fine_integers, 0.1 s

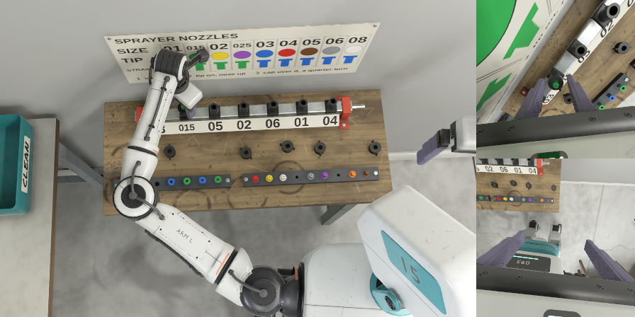R 300 -100 494, 0 0 -100, 0 -100 0, 128. L 508 465 111, -1 0 -100, -62 -78 0, 48. Base. Camera 46 279 1399, 25 2 -97, 6 -100 -1
30013,-9969,49407,-31409,-6,7,12800,50824,46545,11084,-29669,10311,151,4788,0,0,0

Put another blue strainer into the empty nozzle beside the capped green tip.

30000,-9993,49415,-31406,-3,7,12800,49856,47086,13750,-29884,9804,110,2988,0,0,3
